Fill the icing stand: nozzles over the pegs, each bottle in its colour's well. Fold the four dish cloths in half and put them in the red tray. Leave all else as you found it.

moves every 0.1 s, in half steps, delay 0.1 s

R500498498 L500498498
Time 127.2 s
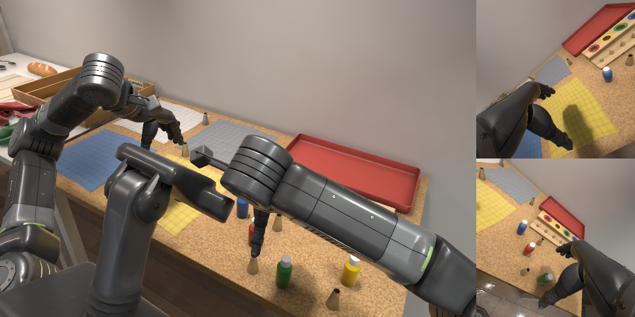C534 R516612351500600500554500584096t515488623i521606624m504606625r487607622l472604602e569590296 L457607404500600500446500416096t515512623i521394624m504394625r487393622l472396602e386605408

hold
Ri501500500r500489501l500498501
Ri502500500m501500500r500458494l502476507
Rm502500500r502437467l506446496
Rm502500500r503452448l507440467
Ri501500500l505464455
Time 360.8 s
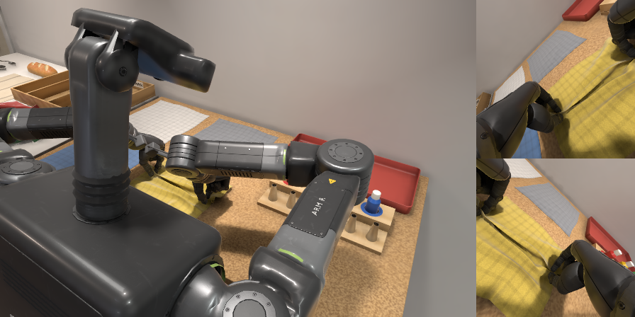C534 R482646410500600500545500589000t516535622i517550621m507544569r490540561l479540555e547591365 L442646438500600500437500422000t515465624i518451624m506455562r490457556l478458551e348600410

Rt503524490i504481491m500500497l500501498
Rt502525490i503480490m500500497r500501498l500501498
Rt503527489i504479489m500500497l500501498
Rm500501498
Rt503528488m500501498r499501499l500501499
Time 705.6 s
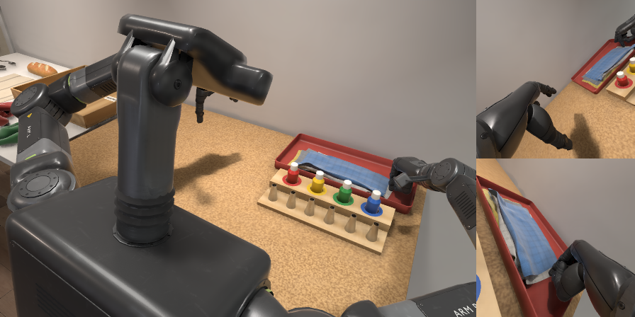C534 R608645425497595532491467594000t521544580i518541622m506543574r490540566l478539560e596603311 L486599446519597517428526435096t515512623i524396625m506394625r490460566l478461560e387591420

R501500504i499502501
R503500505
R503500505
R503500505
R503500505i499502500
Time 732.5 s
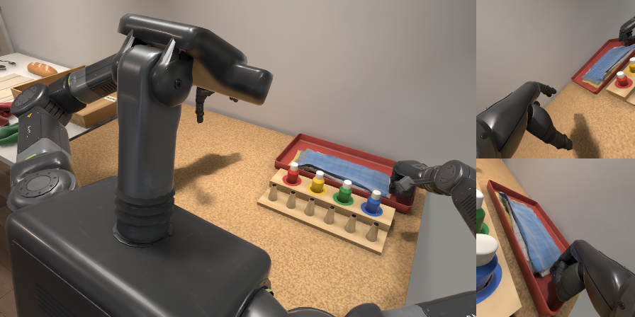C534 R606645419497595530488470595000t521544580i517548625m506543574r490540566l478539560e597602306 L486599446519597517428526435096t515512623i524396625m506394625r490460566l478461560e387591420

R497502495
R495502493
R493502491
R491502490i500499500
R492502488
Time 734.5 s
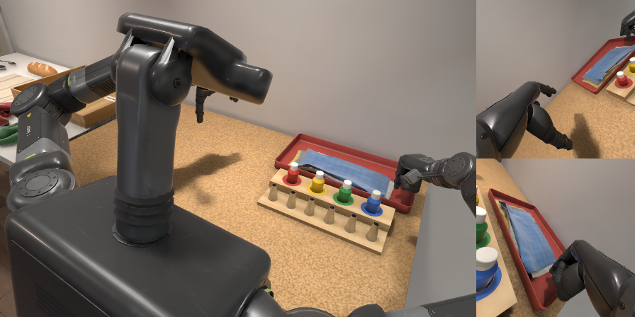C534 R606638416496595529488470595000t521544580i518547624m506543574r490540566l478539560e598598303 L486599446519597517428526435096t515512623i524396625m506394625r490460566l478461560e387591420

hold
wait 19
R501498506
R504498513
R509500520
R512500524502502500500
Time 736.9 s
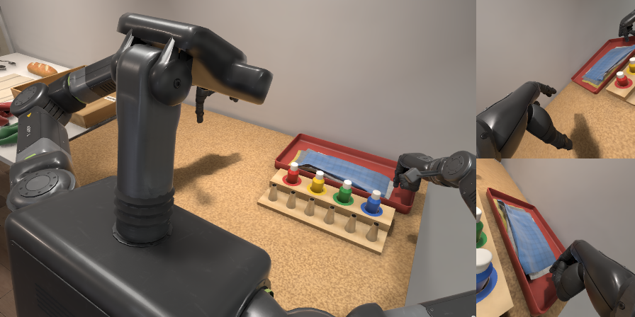C534 R607638418496595529488470595000t521544580i518548625m506543574r490540566l478539560e598598305 L486599446519597517428526435096t515512623i524396625m506394625r490460566l478461560e387591420

R514500529
R515500531502502498500
R515504531502502498500
R513506531504504501500
R512508526
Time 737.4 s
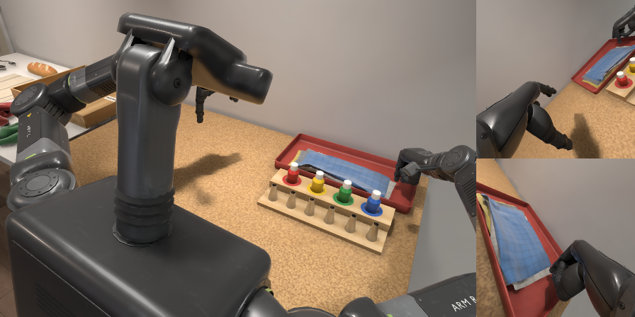C534 R611640427497595531489469594000t521544580i518548625m506543574r490540566l478539560e595601314 L486599446519597517428526435096t515512623i524396625m506394625r490460566l478461560e387591420

R509508522
R506510515502502498500
R502508511
R501502504
hold
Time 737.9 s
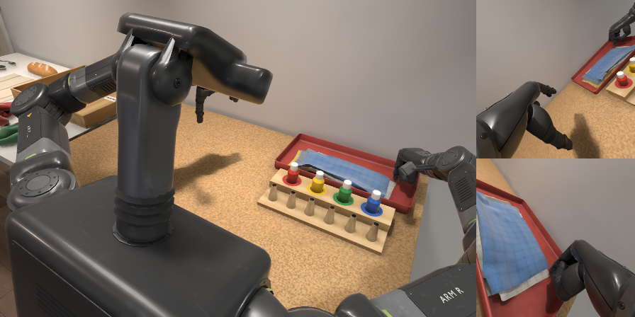C534 R613642432497595532491467594000t521544580i518548625m506543574r490540566l478539560e592603320 L486599446519597517428526435096t515512623i524396625m506394625r490460566l478461560e387591420

hold
R498498498
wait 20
R498502498
R498508498
R498512498
R498510498
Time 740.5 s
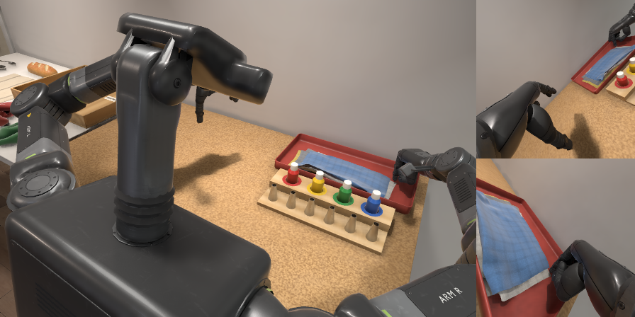C534 R613643432498594533491467594000t521544580i518548625m506543574r490540566l478539560e592604320 L486599446519597517428526435096t515512623i524396625m506394625r490460566l478461560e387591420

R498508498
R499504496
R497502493
R495500491
R494500489
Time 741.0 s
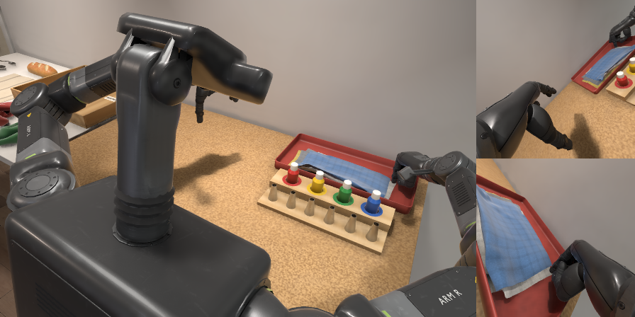C534 R613645431498594533491467594000t521544580i517548625m506543574r490540566l478539560e592605320 L486599446519597517428526435096t515512623i524396625m506394625r490460566l478461560e387591420

R492500487
R490500486e508492487
R490500486i500498499
R490500486
R492500487
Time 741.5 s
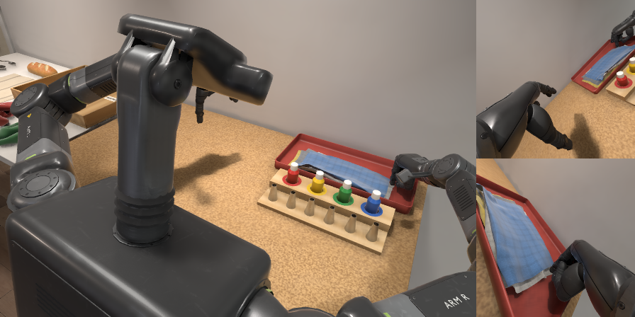C534 R611645429498594533491467594000t521544580i517549625m506543574r490540566l478539560e594604316 L486599446519597517428526435096t515512623i524396625m506394625r490460566l478461560e387591420

Ri500498499
R497500493i500497499
Ri500497499
R499500496i500497499
R501494496i500498500
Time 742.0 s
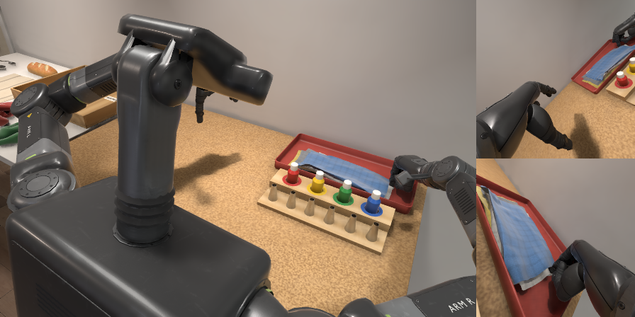C534 R610645427498594533491467594000t521544580i517547624m506543574r490540566l478539560e595603314 L486599446519597517428526435096t515512623i524396625m506394625r490460566l478461560e387591420

R501488496
R505480497i499500500
R509472497i500501500
R515468496i500502501
R517470497
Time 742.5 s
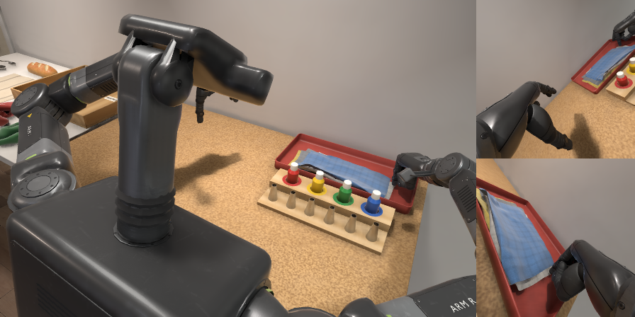C534 R611642427498595533491467594000t521544580i518546624m506543574r490540566l478539560e595602314 L486599446519597517428526435096t515512623i524396625m506394625r490460566l478461560e387591420

R512480498
hold
hold
hold
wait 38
R499486496
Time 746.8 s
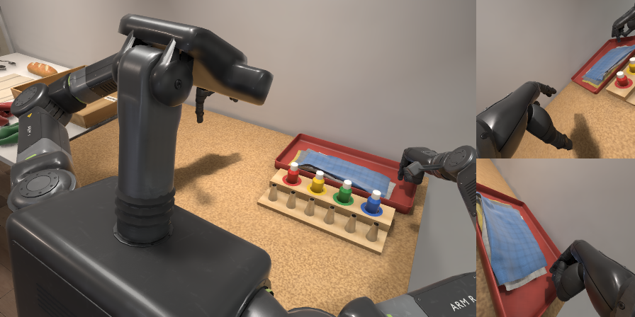C534 R613639427498594533491467594000t521544580i518548624m506543574r490540566l478539560e595601314 L486599446519597517428526435096t515512623i524396625m506394625r490460566l478461560e387591420

R501474492500502500500
R502460488500504500500
R503454484498506500500
R501442480498508500500e505462485
R502436476498510502500e504456476
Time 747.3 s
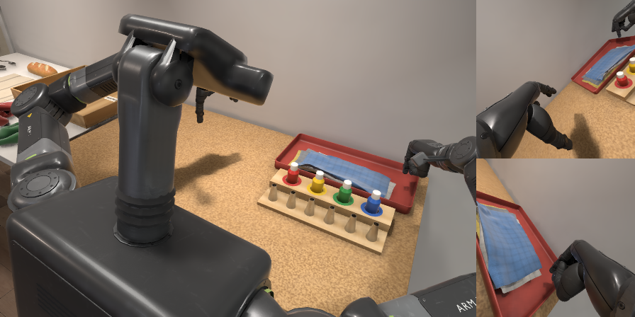C534 R614631424499595532494468595000t521544580i518548624m506543574r490540566l478539560e596598312 L486599446519597517428526435096t515512623i524396625m506394625r490460566l478461560e387591420

R500434465498512502500
R497438455498514502500
R493444444498514500500
R488452435498514500500
R485462429496514501500
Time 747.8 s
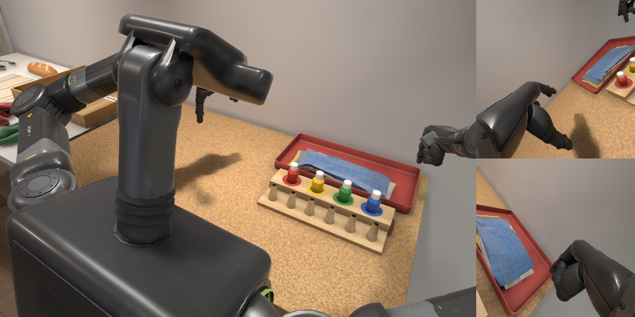C534 R614616413502595531505469595000t521544580i518548624m506543574r490540566l478539560e598587302 L486599446519597517428526435096t515512623i524396625m506394625r490460566l478461560e387591420

R484466426496514501500
R484470426496514501500e501482435
R484470426498514500500
R484470426498514500500
R486472427496514501500
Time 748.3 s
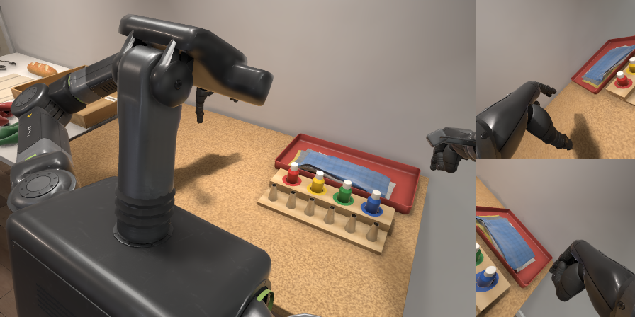C534 R610608395505596528518471594000t521544580i518548624m506543574r490540566l478539560e598583283 L486599445519597517428526435096t515512623i524396625m506394625r490460566l478461560e387591420

R487472431496512501500
R486474439498510502500
R486478449498508500500
R489482456498506500500
R492484464498504500500
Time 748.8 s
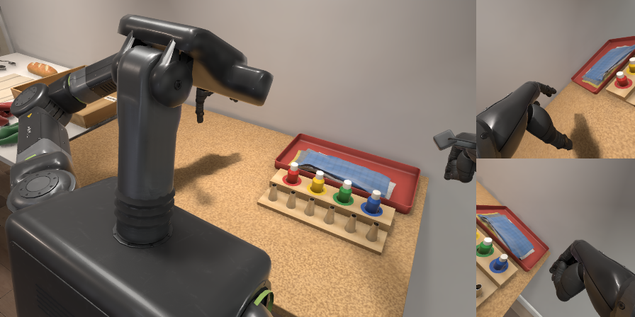C534 R607602380507596526527473592000t521544580i518548624m506543574r490540566l478539560e597584269 L487599445519597517428526435096t515512623i524396625m506394625r490460566l478461560e387591420

R494488475498504502500
R496492487
hold
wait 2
Rt500500501i499501500
Rt499500512i499512503m500500507r500499502
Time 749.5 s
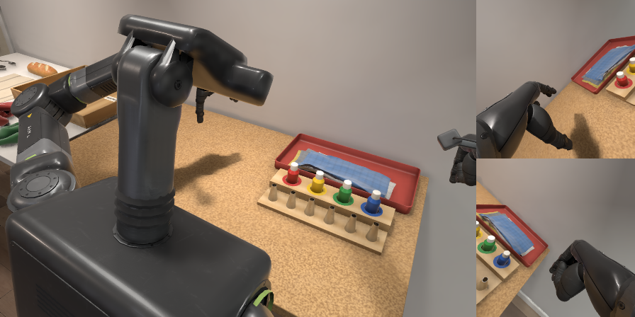C534 R606600375508597524530474592000t521544580i518548624m506543574r490540566l478539560e596585266 L487599446519597517428526435096t515512623i524396625m506394625r490460566l478461560e387591420

Rt498490532i499527505m499507527r500499518l501497508
Rt495464541i502544502m498533545r498515543l500504532
Rt495447528i503541498m498556540r497547551l496532547
Rt497461511i503524497r497559533l496566530
Rt499478499i503514496m500525504r500544510l495555508
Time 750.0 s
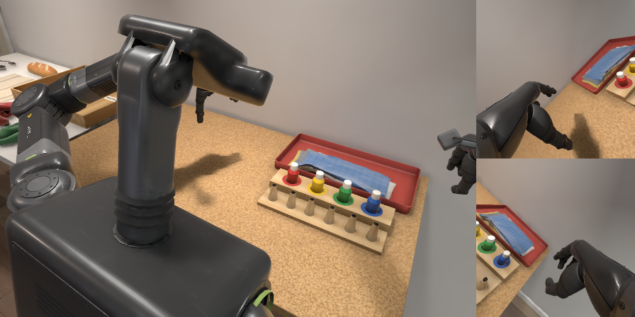C534 R606600375508597524530474592057t516511625i518592628m504575622r488557612l477545596e596585266 L487599445519597517428526435096t515512623i524396625m506394625r490460566l478461560e387591420

Rt500491498m500513500r501520499
Rm500508499r500511498l499508497
Rr500507499l500503499
Rl500502499
Rl500503499
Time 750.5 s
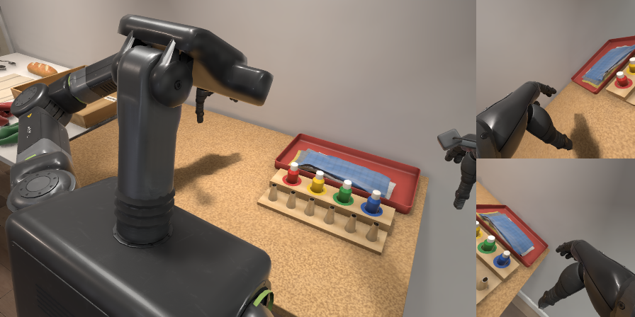C534 R606600375508597524530474592096t515488623i521606624m504606625r487605622l472602604e596585266 L487599445519597517428526435096t515512623i524396625m506394625r490460566l478461560e387591420

hold
hold
hold
hold
hold
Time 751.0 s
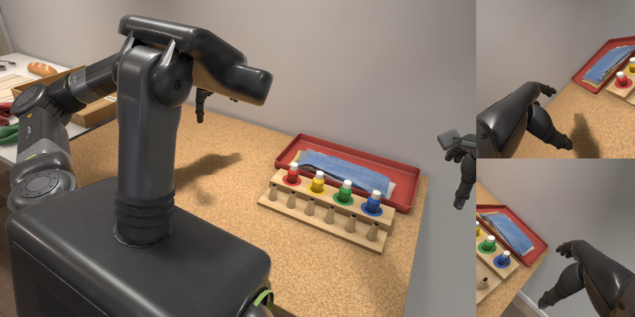C534 R606600375508597524530474592096t515487623i521606624m504606625r488607622l472603603e596585266 L487599445519597517428526435096t515512623i524396625m506394625r490460566l478461560e387591420

hold
hold
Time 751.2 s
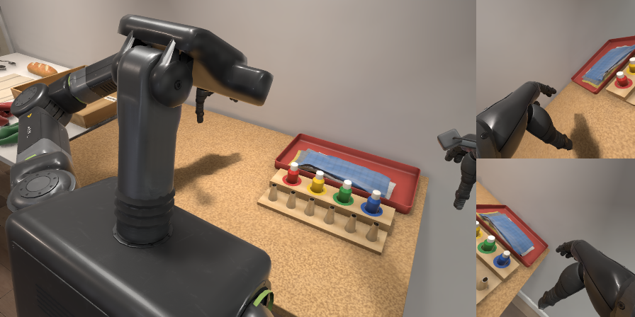C534 R606600375508597524530474592096t515487623i521606624m504606625r488607622l472603603e596585266 L487599445519597517428526435096t515512623i524396625m506394625r490460566l478461560e387591420

hold
hold
hold
hold
hold
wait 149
done
